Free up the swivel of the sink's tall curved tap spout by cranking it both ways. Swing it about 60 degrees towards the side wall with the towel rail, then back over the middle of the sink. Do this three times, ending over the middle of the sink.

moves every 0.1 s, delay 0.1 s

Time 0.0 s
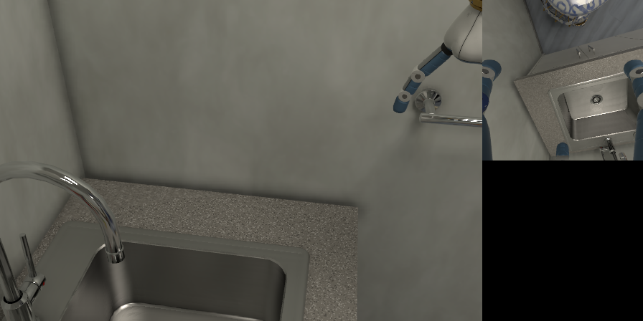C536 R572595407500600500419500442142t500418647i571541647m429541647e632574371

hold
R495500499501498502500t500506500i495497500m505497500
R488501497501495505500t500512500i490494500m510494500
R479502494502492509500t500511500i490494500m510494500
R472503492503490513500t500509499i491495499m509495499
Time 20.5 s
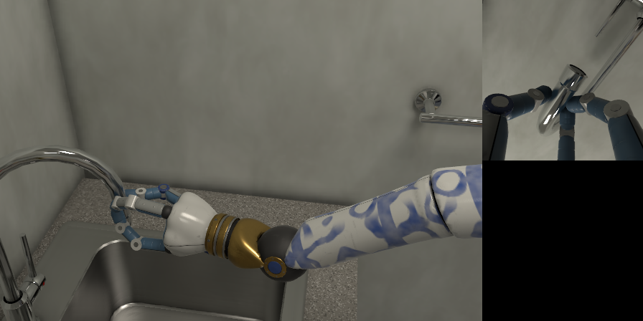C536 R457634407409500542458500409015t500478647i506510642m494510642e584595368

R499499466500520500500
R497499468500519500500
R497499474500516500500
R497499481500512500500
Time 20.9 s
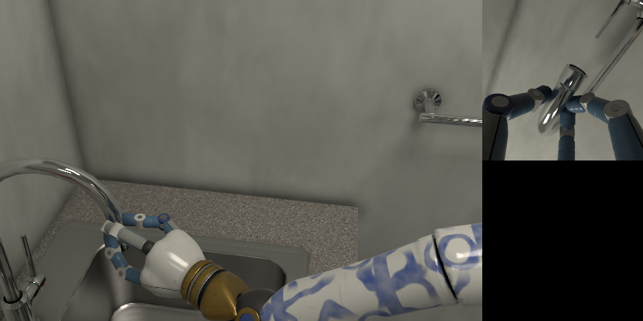C536 R457634394425500566434500425015t500478647i506510642m494511642e579602350

R498499490
hold
hold
hold
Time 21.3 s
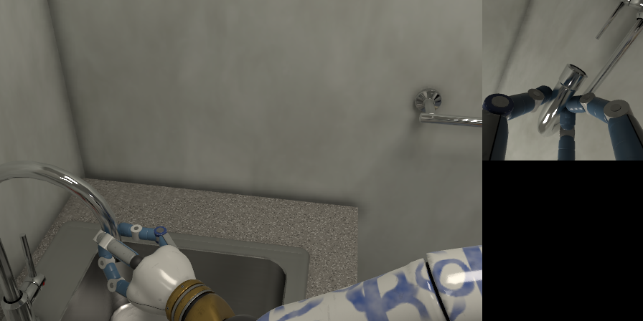C536 R457634391429500570430500429015t500478647i506510642m494511642e577605348

R500499499t500516492i493492494m506493495
Rt500498498i510502502m489503502
Rt500477500i531514505m469514505
R501499499t500470500i537518505m463518505
Rt500475500i532514502m469513502
R502499498i516506500m484505500
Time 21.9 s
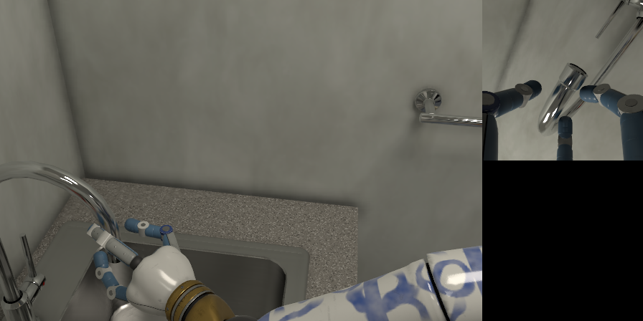C536 R457634391429500570430500429073t500453647i535524647m464524647e578605348

R504498494t500497500m494501500
R507496489
R515492481
R523489473
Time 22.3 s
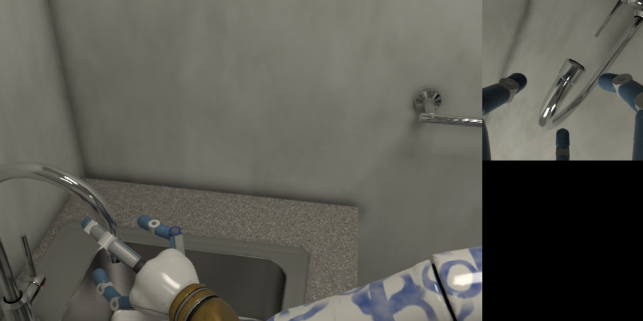C536 R459632388429500570430500429090t500447646i546527647m454527647e581602346

R530485465
R534484462
R534484465
R532486469
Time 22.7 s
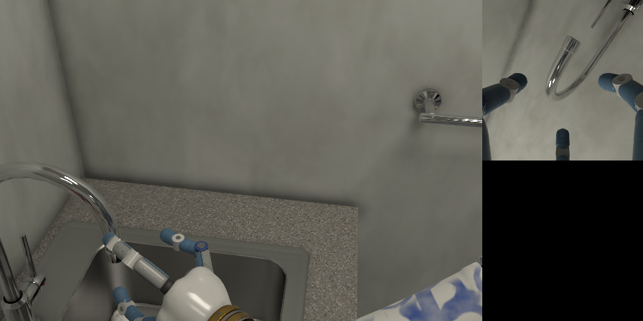C536 R472627373428500570430500428090t500447646i546527647m454527647e591593343

R524489476
R517492484
R508496492
R503499497
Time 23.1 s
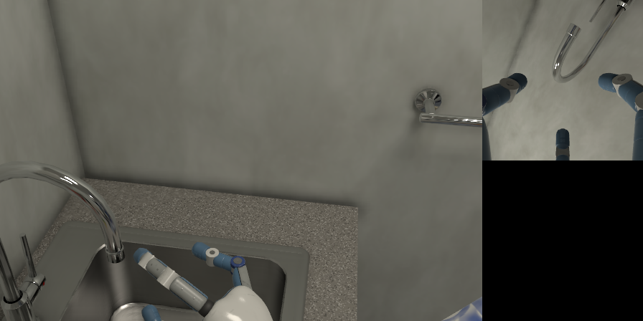C536 R481622364429500570430500429090t500447646i546527647m454527647e597590342

hold
hold
hold
hold
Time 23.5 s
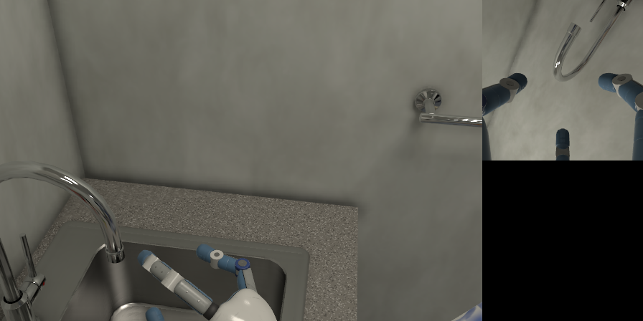C536 R481622364429500570430500429090t500447646i546527647m454527647e597590342

hold
hold
hold
hold
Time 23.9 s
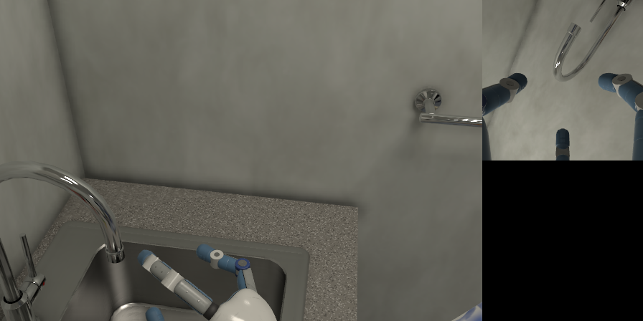C536 R481623364429500570430500429090t500447646i546527647m454527647e597590342

hold
hold
hold
hold
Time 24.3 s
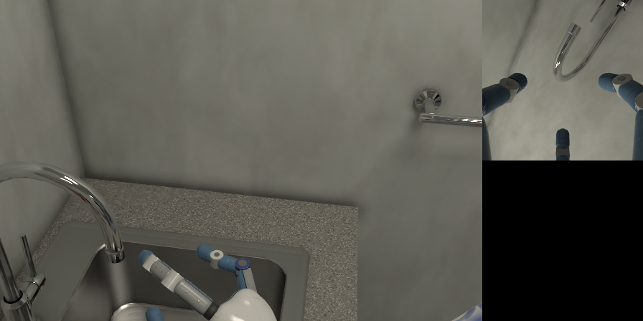C536 R481623364429500570430500429090t500447646i546527647m454527647e597590342

done
